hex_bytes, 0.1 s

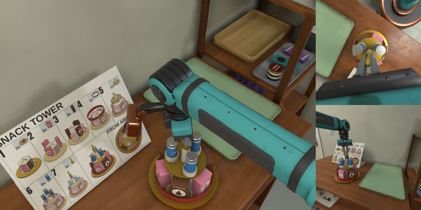R 75 708 502, 21 98 0, -1 0 -100, 11. Camera 918, -1 75 66, 100 1 0

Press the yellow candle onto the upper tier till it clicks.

7F97FD804800800800BF6
